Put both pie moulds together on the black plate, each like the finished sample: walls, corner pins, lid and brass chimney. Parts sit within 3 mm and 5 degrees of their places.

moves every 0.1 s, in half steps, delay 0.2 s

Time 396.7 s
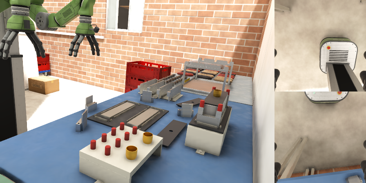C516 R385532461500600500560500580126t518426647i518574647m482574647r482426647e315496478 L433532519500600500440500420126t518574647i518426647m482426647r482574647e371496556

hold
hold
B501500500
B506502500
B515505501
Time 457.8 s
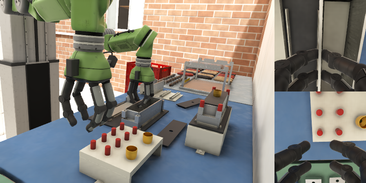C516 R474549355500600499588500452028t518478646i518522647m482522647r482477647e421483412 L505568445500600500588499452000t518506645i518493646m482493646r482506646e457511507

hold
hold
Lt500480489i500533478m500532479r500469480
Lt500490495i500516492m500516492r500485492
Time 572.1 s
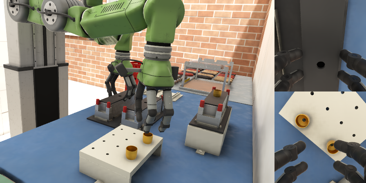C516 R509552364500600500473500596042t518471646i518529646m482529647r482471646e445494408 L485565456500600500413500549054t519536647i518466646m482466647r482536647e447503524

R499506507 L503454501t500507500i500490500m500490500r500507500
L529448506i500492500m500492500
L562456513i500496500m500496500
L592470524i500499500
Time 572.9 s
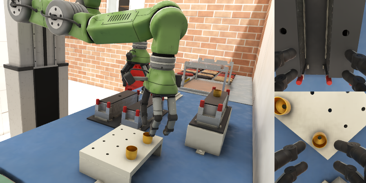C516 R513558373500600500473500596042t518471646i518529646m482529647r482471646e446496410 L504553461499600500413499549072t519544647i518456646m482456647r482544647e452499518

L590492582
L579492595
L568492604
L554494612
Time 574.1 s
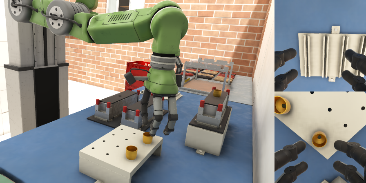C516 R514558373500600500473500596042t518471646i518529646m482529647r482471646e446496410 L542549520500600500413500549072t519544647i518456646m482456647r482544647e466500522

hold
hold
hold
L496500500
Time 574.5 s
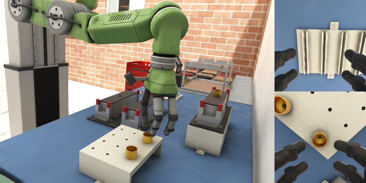C516 R514558373500600500473500596042t518471646i518529646m482529647r482471646e446496410 L543549522500600501413500549072t519544647i518456646m482456647r482544647e466500523

hold
hold
hold
R497516499498500501500t500505500i500495500m500494500r500505500e502494499 Le500490500
R497530499t500510500i500490500m500489500r500511500e502502499 Le500488500
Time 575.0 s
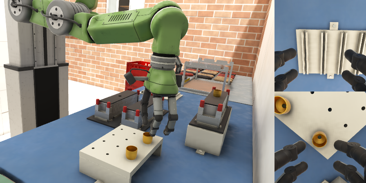C516 R514558373500600500473500596042t518471646i518529646m482529647r482471646e446496410 L542549522500600501413500549072t519544647i518456646m482456647r482544647e466500522

R497532499t500511500i500489500m500488500r500512500e502508499 Le502492499
R496528500t500501500i500499500m500498499r500502499
R497514499t500505498i500492498m500491497r500508497
Rt500510497i500485495m500485495r500514495
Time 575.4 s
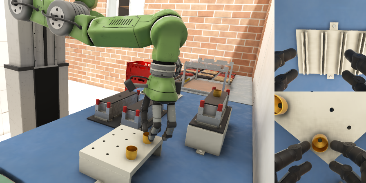C516 R514563372499600500473500596025t518480646i518521646m482520647r482480647e446496410 L542549522500600501413500549072t519544647i518456646m482456647r482544647e466498522

Rt500514495i500480493m500480493r500519493
Rm500486494
Rt500514495i500481493r500508497
Rm500493497
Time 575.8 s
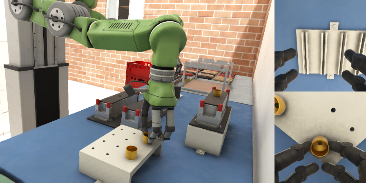C516 R514565372499600500473500596021t518482646i518518646m482509643r482490643e446497410 L542549522500600501413500549072t519544647i518456646m482456647r482544647e466498522

hold
hold
R498472501
R499446505
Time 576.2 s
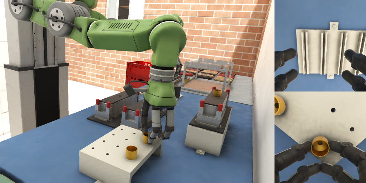C516 R514565372500600499473500596020t518483646i518518646m482505642r482494642e446497410 L542549522500600501413500549072t519544647i518456646m482456647r482544647e466498522

R498438529
R497442555
R498450586
R502460609
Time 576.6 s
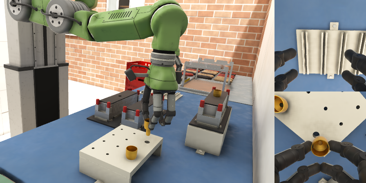C516 R514555376500600499473501596020t518483646i518518646m482506642r482494642e445495412 L542549521500600501413500549072t519544647i518456646m482456647r482544647e466498522

R502470621
R501474624503500501500
R501476624
R501476624
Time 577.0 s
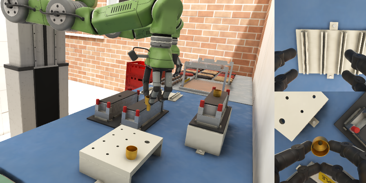C516 R514546400500600499473501596020t518483646i518518646m482506642r482494642e441493422 L542549522500600501413500549072t519544647i518456646m482456647r482544647e466498522

R499478623
R499482623
R500494613 L497498499
R500510592
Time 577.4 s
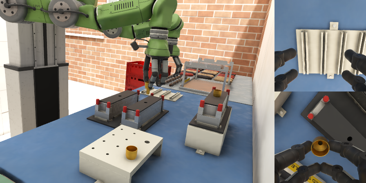C516 R515542426500600499473501596020t518483646i518518646m482506642r482494642e439490432 L542549522500600501413500549072t519544647i518456646m482456647r482544647e466498522

R499526556502500499500
R498538522
R496528505
hold
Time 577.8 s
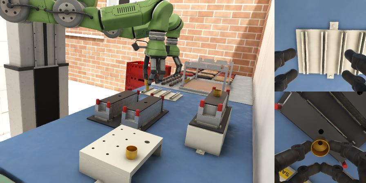C516 R515545443500600499473501596020t518483646i518518646m482506642r482494642e439490439 L542549522500600501413500549072t519544647i518456646m482456647r482544647e466498522

hold
hold
R496510498
R494522497
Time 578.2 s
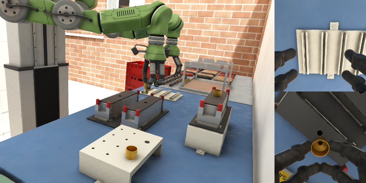C516 R515548443500600500473500596020t518483646i518518646m482506642r482494642e438492439 L542549521500600501413500549072t519544647i518456646m482456647r482544647e466498522

R494530497
R496532498502500499500
R499528498
R497520499
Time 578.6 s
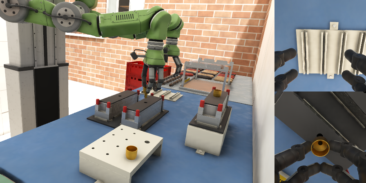C516 R515552443500600500473500596020t518483646i518518646m482506642r482494642e437494439 L542549522500600501413500549072t519544647i518456646m482456647r482544647e466498522

R497516499500500500500
R497516499
R497516499
R497514499
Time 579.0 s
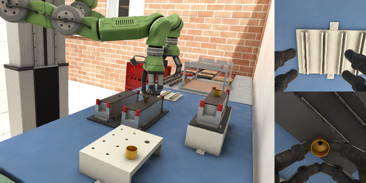C516 R515557443500600500473500596020t518483646i518518646m482506642r482494642e437496439 L542549522500600501413500549072t519544647i518456646m482456647r482544647e466498522

R496512500
R497510499
R497506499
hold
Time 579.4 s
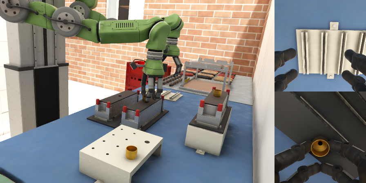C516 R515561443500600500473500596020t518483646i518518646m482506642r482494642e438498439 L542549522500600501413500549072t519544647i518456646m482456647r482544647e466498522

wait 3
R496500498
hold
hold
Rt500510497i500485495m500494498r500506498
Rt500503499i500495499m500498499r500502499
Rt500499500i500501500m500501500r500499500
Rt500499500i500501500m500501500r500499500
Rt500498500i500501500m500502500r500498500
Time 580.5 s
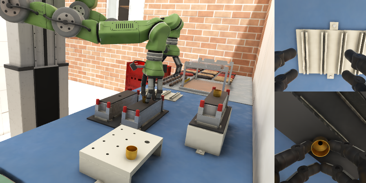C516 R515562443500600500473500596022t518482646i518520646m482506643r482493642e438498439 L542549522500600501413500549072t519544647i518456646m482456647r482544647e466498522

R497494499t500498500i500502500m500502500r500498500
R497476499t500494500i500505500m500508501r500492501
R496456498t500491500i500510500m500517503r500484503
R495450482t500493500i500507500m500517503r500484503
R492454461m500513502r500487502
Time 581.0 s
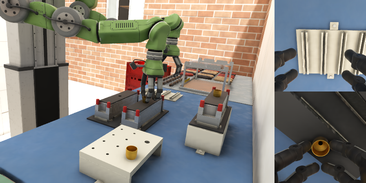C516 R515561442500600500473500596026t518480646i518522646m482508643r482491643e437497439 L542549522500600501413500549072t519544647i518456646m482456647r482544647e466498522

R487466429m500507501r500493501
R486478402m500504501r500496501
R486488391
R484496387
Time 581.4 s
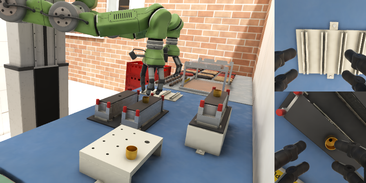C516 R513550434500600500473500596042t518472646i518529646m482527646r482473646e436494436 L542549522500600500413500549072t519544647i518456646m482456647r482544647e466498522

R482500388
R482498388
R482498388
R482500388
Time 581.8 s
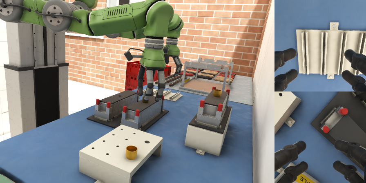C516 R511549413500600501473499596042t518472646i518529646m482528647r482472646e436494428 L542549521500600501413500549072t519544647i518456646m482456647r482544647e466498522

R484500387
R484500387497500499500
R484502387
R484504392
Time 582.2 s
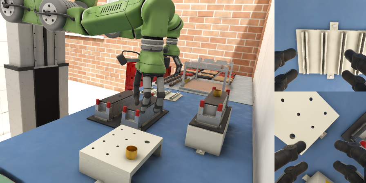C516 R507549385500600501473499596042t518472646i518529646m482528647r482472646e438493418 L542549522500600501413500549072t519544647i518456646m482456647r482544647e466498522

R486514402
R487524417
R492534449
R496536481
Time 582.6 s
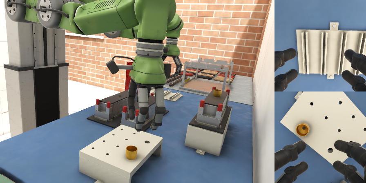C516 R504551361500600501473499596042t518472646i518529646m482528647r482472646e441491406 L542549521500600501413500549072t519544647i518456646m482456647r482544647e466498522

R498522497
R499506503
R498500504497500499500
R498500504
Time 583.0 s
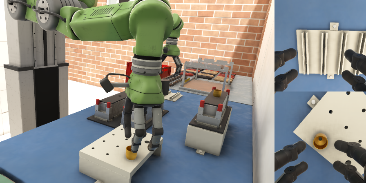C516 R503558353500600501473499596042t518472646i518529646m482528647r482472646e442493402 L542549521500600501413500549072t519544647i518456646m482456647r482544647e466498522

hold
R500498500
hold
R499506503t500505500i500495500m500494500r500505500
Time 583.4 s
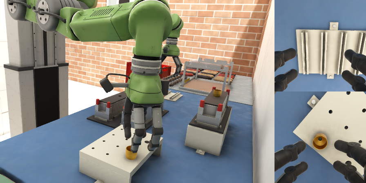C516 R503558354500600500473500596042t518472646i518529646m482528647r482472646e442494402 L542549522500600501413500549072t519544647i518456646m482456647r482544647e466498522

R502522503t500511500i500489500m500489500r500511500
R502530503t500511500i500488500m500488500r500512500
R500528500t500501500i500497500m500497499r500503500
R498520501t500505498i500491497m500490497r500509497
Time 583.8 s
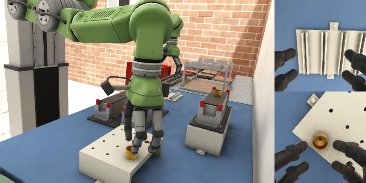C516 R503560354500600500473500596033t518477646i518525647m482524647r482476647e443494402 L542549521500600501413500549072t519544647i518456646m482456647r482544647e466498522

Rt500511496i500485494m500485494r500514494
Rt500515495i500480492m500481492r500519492
Rm500487494r500513495
Rm500492497
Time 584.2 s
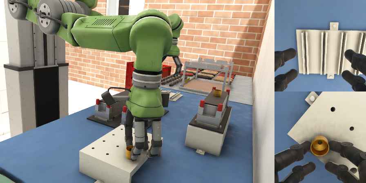C516 R504565354500600500473500596021t518482646i518518646m482512644r482487644e443496402 L542549521500600501413500549072t519544647i518456646m482456647r482544647e466498522

Ri500480493
hold
hold
hold
